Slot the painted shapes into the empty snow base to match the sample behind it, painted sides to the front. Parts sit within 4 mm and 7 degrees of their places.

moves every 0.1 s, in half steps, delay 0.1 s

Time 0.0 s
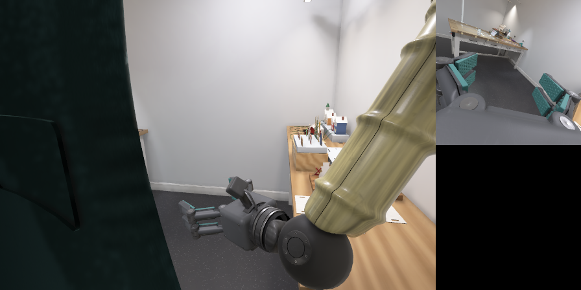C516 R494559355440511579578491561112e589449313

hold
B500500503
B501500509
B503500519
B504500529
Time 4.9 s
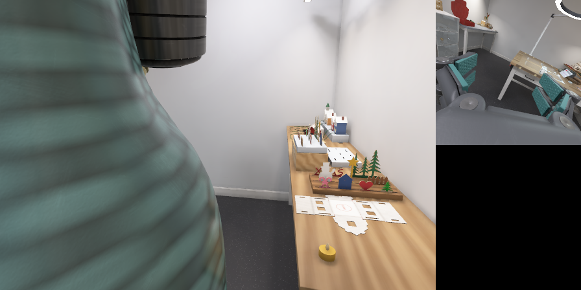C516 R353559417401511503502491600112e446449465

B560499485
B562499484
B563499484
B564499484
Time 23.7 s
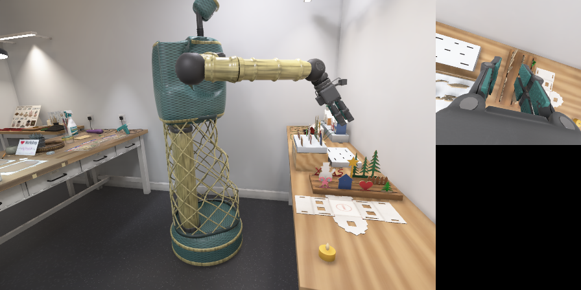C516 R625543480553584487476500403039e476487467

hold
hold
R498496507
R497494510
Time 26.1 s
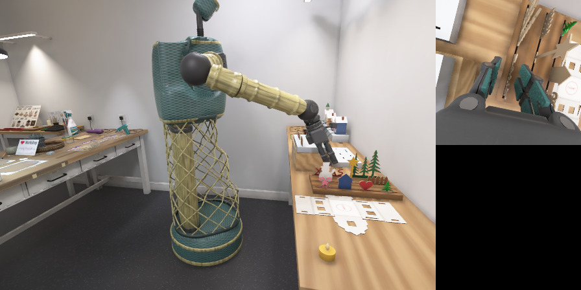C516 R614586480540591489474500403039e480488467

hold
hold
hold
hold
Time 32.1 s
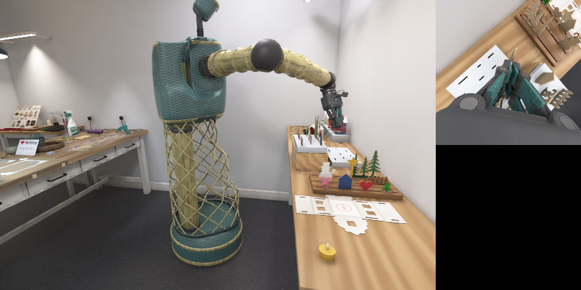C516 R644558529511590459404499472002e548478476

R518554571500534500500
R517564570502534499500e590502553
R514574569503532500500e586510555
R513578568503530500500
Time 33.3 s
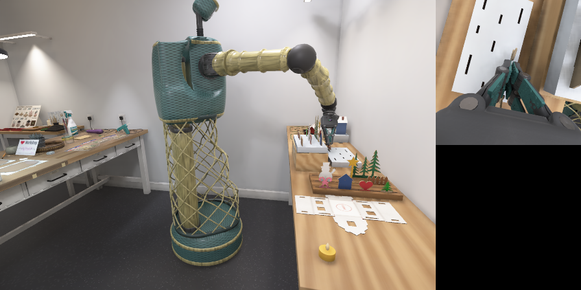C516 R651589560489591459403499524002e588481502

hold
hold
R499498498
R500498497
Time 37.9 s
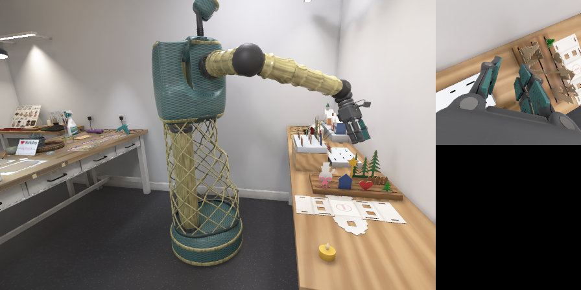C516 R651566489528589464421501439038e528482469

R495476406496464498500
R495476411496464498500
R495480414498464497500e454502495
R493492418498466497500
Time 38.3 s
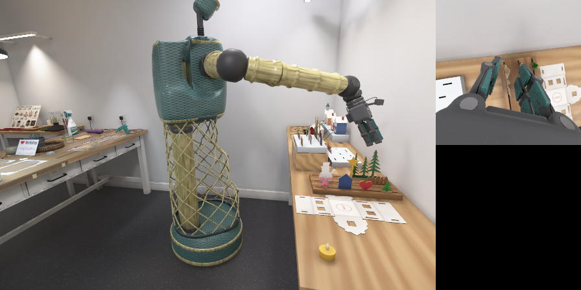C516 R651562464540588474443501418038e510485466

R493510425496468498500
R495534434496472498500
R495554444496474498500
R494566455499478498500
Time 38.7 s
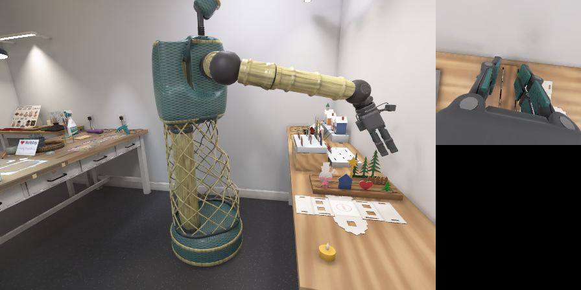C516 R651568449545588482461501408038e506486466

R494568462499482498500
R494558475497488500500
R494544489497492500500
R495526504500494500500
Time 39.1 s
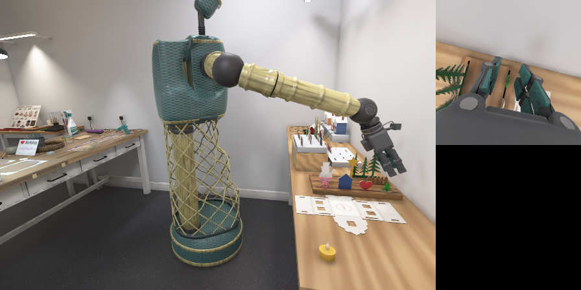C516 R651582439547587486472500404038e507486466

R494512512
hold
hold
hold
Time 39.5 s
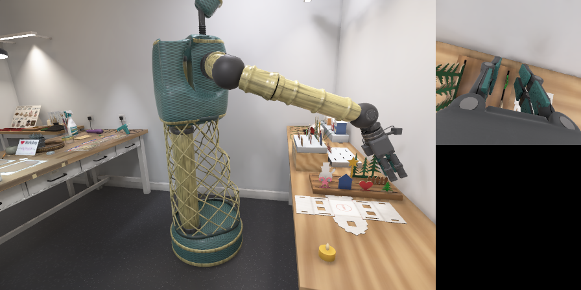C516 R650584438549587489471504404038e505486466

hold
hold
hold
R497512512
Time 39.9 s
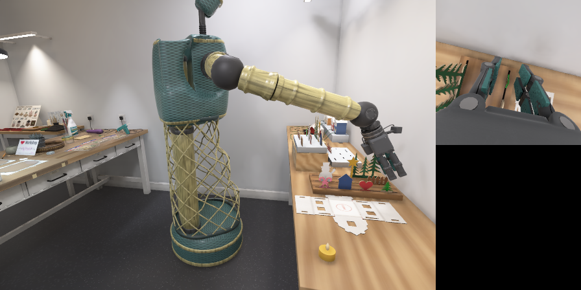C516 R650583438549587489471504404038e505486466

R496516518
R496518521
R497518520
hold
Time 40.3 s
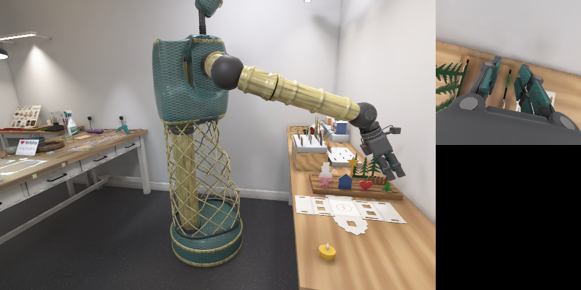C516 R650585439549587489471504404038e505486466

R497512512
hold
hold
R497510512
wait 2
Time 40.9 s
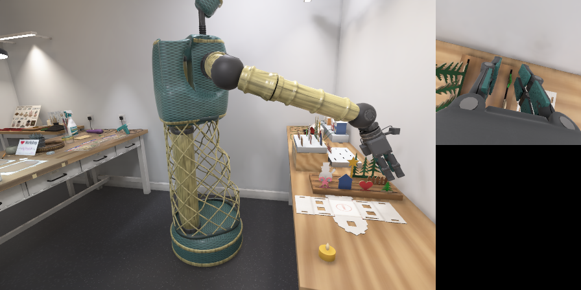C516 R650585440548587489471504404038e505486466

hold
hold
R497512510
hold
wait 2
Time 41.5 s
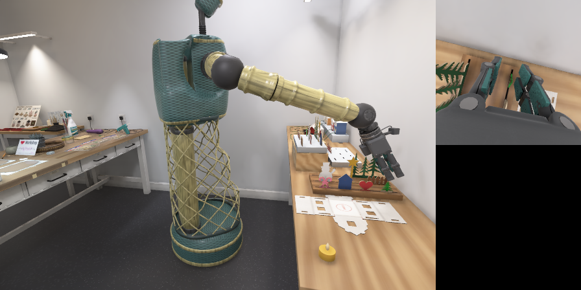C516 R650585440549587489472504404038e505486466

R496510508
R496510508492494503500
R496510508
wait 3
R496518501
R495528494491494504486
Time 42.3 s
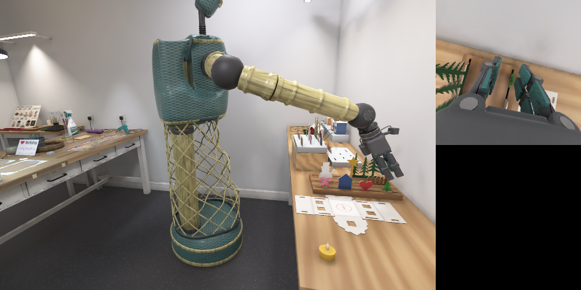C516 R650585441549587489472504404038e505486466

R494542489491492504500
R494554492
R494552495
R492542496488494504500
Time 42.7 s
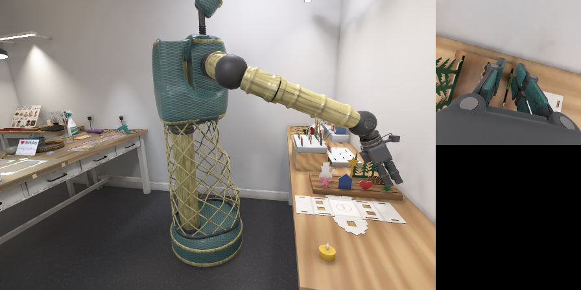C516 R650593439548587491473505404024e508486466

R490526497485494504500
R489516498
hold
R492510499485494504476
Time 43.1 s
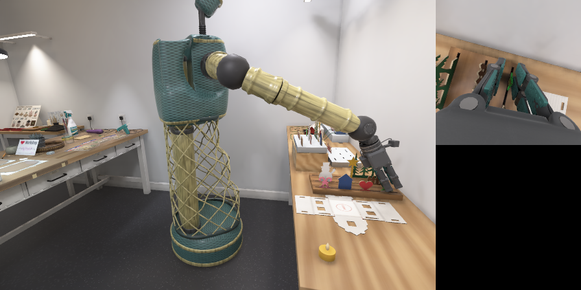C516 R649596439548587491473505404024e509486466

R493512498
R492512496484494505500
hold
hold
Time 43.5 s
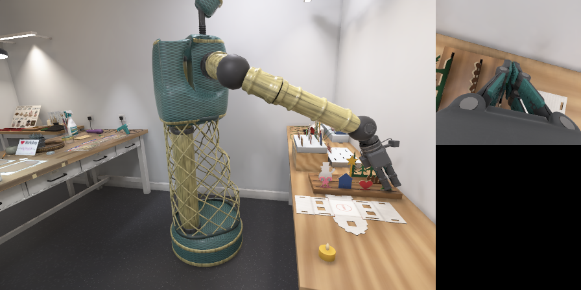C516 R650595438548587491473504404002e509486466

R493512500485492504500
hold
R492512499
hold
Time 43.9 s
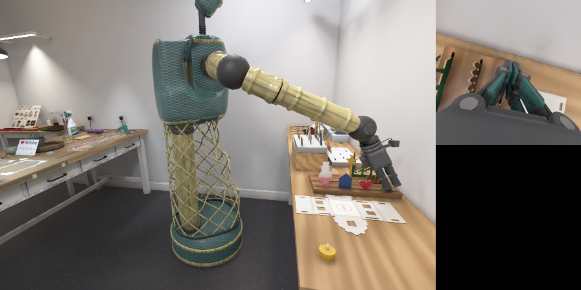C516 R650595438548587491474504404002e509486466

R492512499484494505500
hold
hold
R493504500
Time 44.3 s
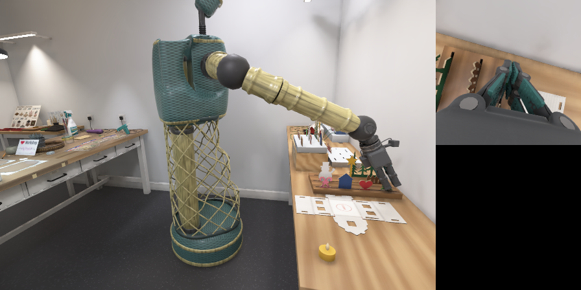C516 R649595438548587490474503404002e510486466

R492492503488494504500
R490476517490500503500
R488464531492506503500
R485450546490510503500e534494502
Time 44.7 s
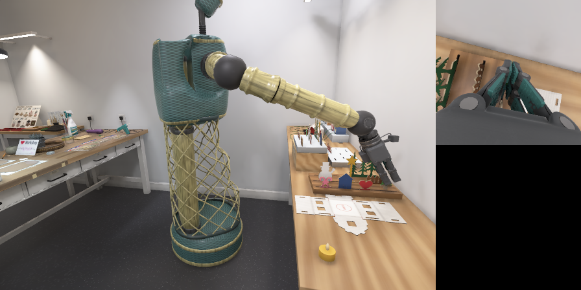C516 R649590440548587489471503404002e507486466

R486438558490512503500
R482438573492516503500
R481440587497522502500
R482448596501526502500
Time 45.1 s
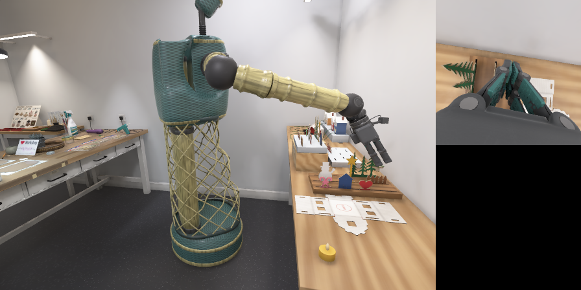C516 R645575450546586477458498409002e499486466

R488454597501526502500
R498468597502528503500
R506486598502530503500
R516506601501530502500
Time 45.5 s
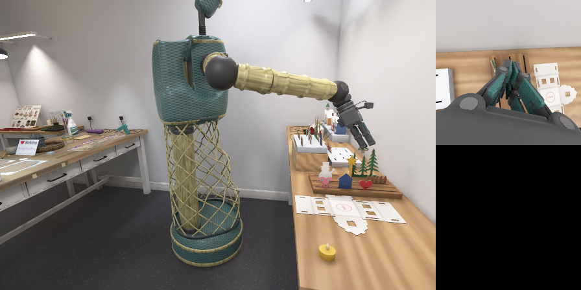C516 R642564469541585468440499420002e500487466

R523524600501532502500
R527534600501534502500
R527540600500534503500
R526542598501534502500
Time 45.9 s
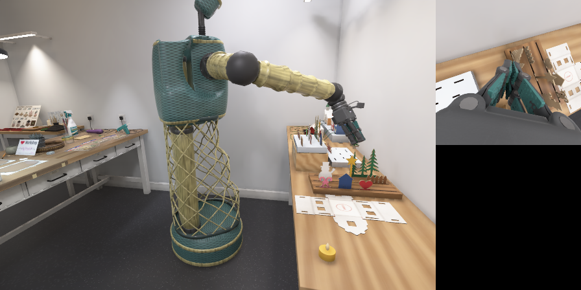C516 R647569493530585457420498440002e525484469

R525540596501536502500
R525540596501536502500
R525540596500534500500
R525540596500534500500
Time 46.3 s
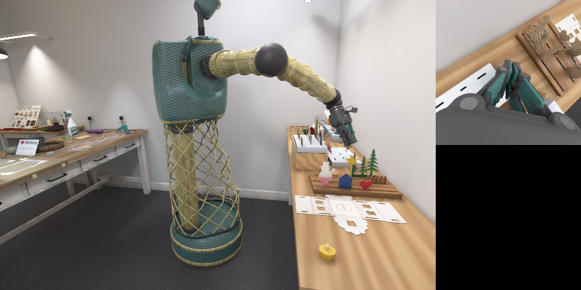C516 R651576512520585450408498460002e546480475

R525538594502534499500
R525536594502534499500
R523538593500536500500
R524538592500536500500
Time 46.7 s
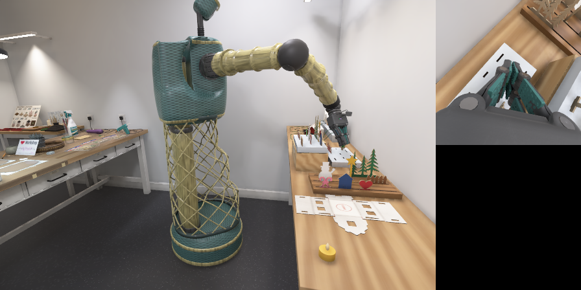C516 R656583533507584446401499485002e572477489

R523540590502534499500e578528571
R523540583502532499500
R520542573502530499500
R518538561502524499500
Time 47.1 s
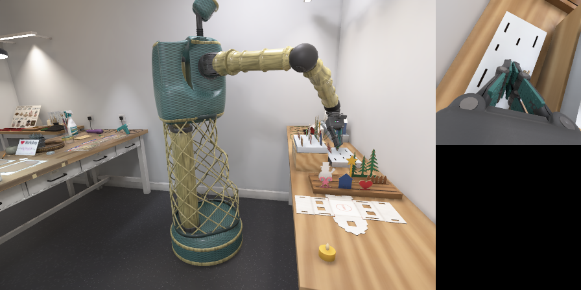C516 R660590553494583445401500511002e592481506

R514534555503516498500
R510532540505510496500
R507524522504504499500
R503516510
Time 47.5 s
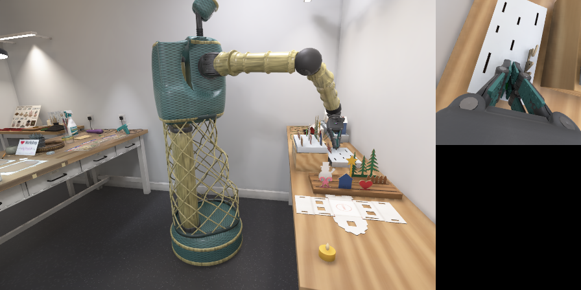C516 R662595562487583446403500524003e600484517

hold
R501512504
hold
R500512503
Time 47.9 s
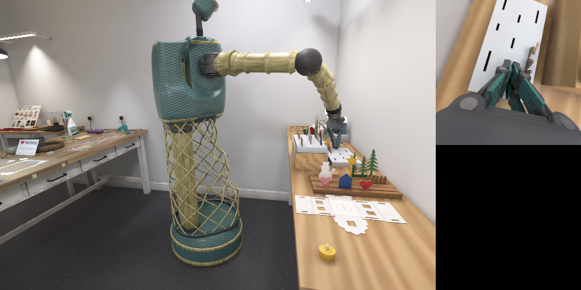C516 R663595563487583446403500524003e601484518

hold
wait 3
R501502502
R501490502
R501474502506498498500
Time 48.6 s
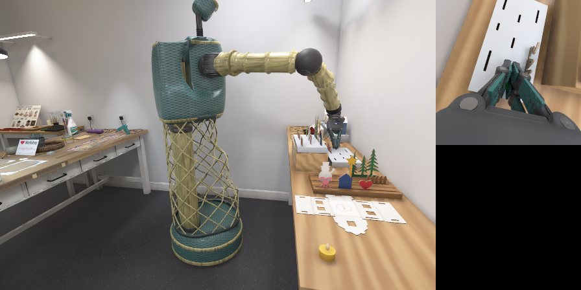C516 R663595563487583446403500523003e601484517

R503460500507500500500
R503462500507500500500
R504476502507500500500
R504496502504500499500
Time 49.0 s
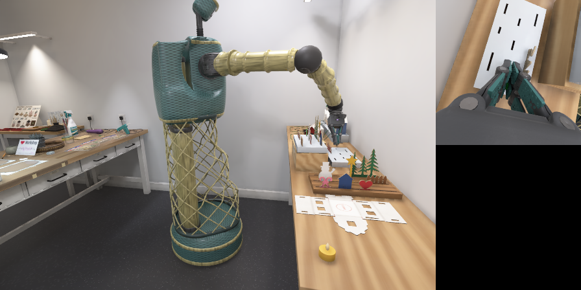C516 R663589563488586450403499523003e599481514

R502508503
R500510503502500499500
R498506501
R500504500
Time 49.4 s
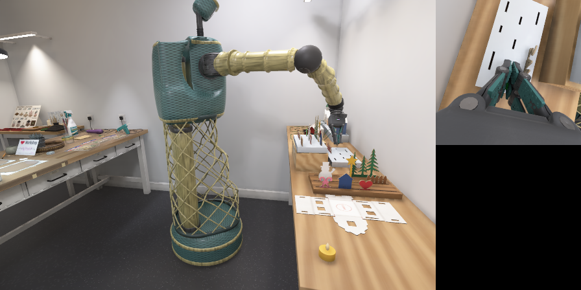C516 R664589563488587453403499523003e598481514

hold
hold
R498498501
hold
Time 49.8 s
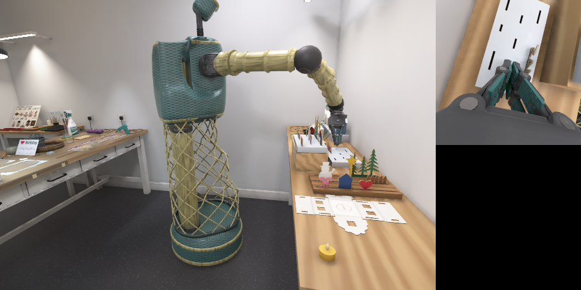C516 R664590563488587453403499523003e598482514

hold
R500498500
R500496497
R501492494
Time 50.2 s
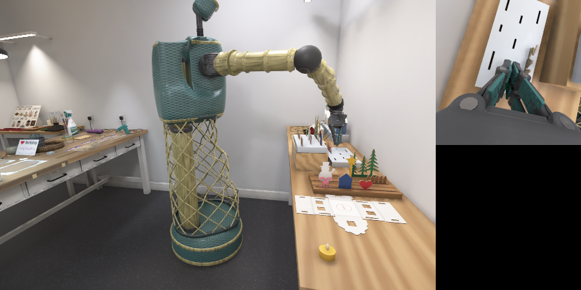C516 R664590563488587453403499523003e598482514

R500492497
R500494500
hold
hold
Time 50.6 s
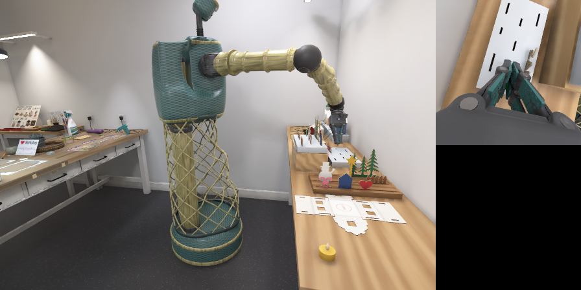C516 R664588562488587453403499523003e598481513

hold
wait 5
R498504501
R498508504
R498510504
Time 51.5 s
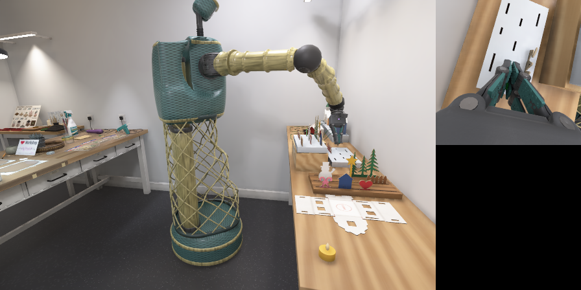C516 R664589562488587453403499523003e598481513

R498508501
R498510501
R498512501
R498514501
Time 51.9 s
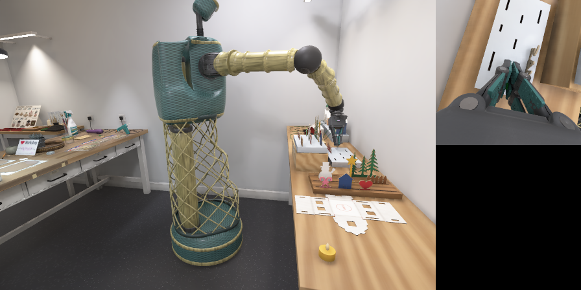C516 R664591563488587453403499523003e598482514

R500512500
R498506501
R498502501
hold
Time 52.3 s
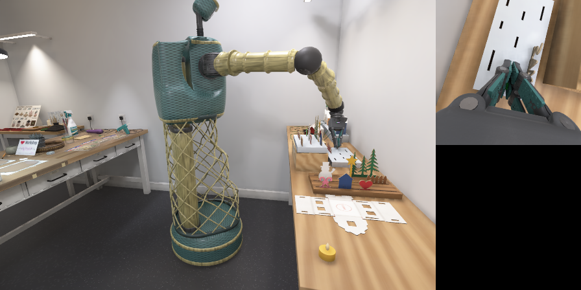C516 R664594562488587453403499523003e599483515

R498498501498500501500
hold
hold
R500500503500500500510
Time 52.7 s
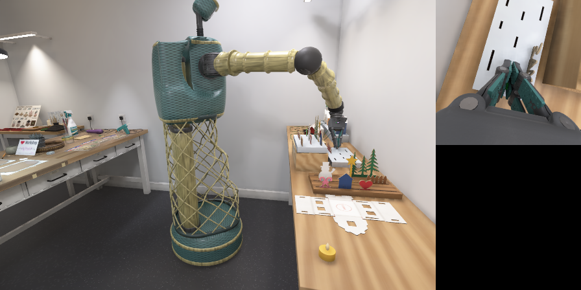C516 R664594562488587452403499523003e599483515

hold
hold
R500498500
R500496500
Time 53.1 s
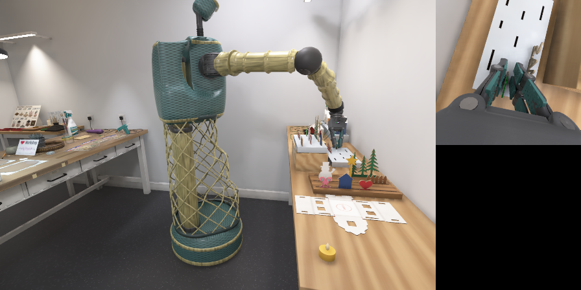C516 R664594563488587452403499523016e599483515

R497488500e495502494
R498478497
R495466486499494498500
R493456470499488498500
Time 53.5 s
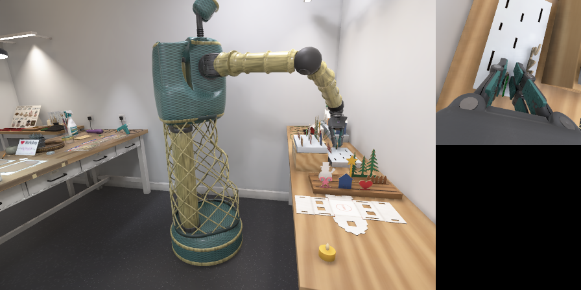C516 R664591562488587452403499523016e597482512

R487452450499482498500
R483452430499476498500
R479460416497470500500
R476466405497466500500
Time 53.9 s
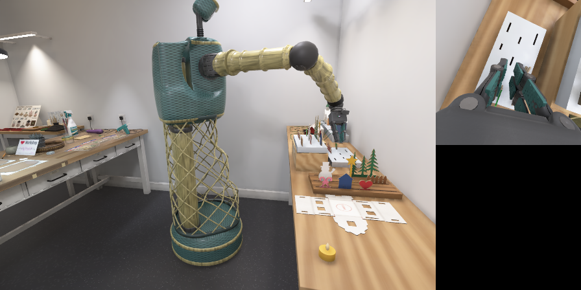C516 R662582552495587451401500510016e589478503

R475470401497464500500
R473472398497464500500
R474472399498464497500
R474472399498464497500
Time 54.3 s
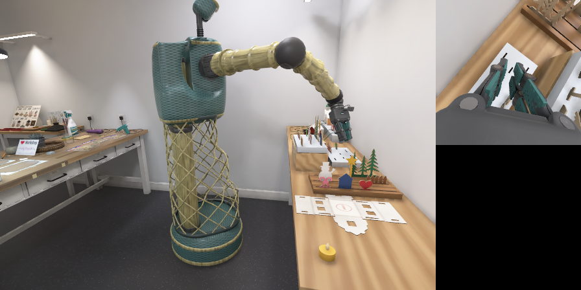C516 R657576530509586450401501484016e569477487

R474474399496464498500
R474476399496464498522
R469480403496462498500e376520455
R464484402497462500500e372520463
